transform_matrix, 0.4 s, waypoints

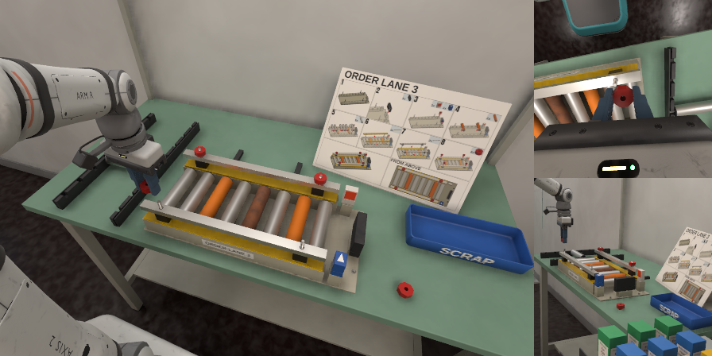R 379 160 157, 1 0 -100, 4 100 0, 29. Base. Camera 68 -235 616, 66 25 -71, 36 -93 1
matrix: -0.999 0.042 0.007 0.379 0.042 0.999 0.000 0.160 -0.007 0.000 -1.000 0.157; gripper: 0.029
base: 0.000 0.000 0.000

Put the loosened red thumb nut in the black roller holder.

matrix: -0.894 0.448 0.004 0.394 0.448 0.894 -0.005 0.306 -0.006 -0.003 -1.000 0.151; gripper: 0.000
